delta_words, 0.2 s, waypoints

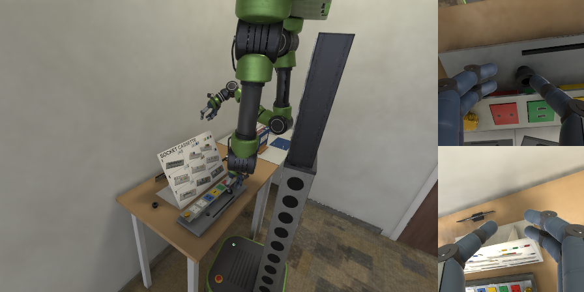R -57 424 1198, -45 87 21, 69 20 69, 32, tips 0 -25 146, 12 24 146, -12 24 147. L 126 713 899, 1 100 1, -75 2 -66, 40, tips 0 32 146, 12 -25 147, -12 -25 146. Base. Camera 1568, 3 46 89, 100 -6 0

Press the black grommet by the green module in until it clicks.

R right 0 tipaway 0 close 1t500500500i500500500m500501500 L right 3 down 3 away 3 tipaway 0 close 14t500494499i500500500m500500500 B501500500
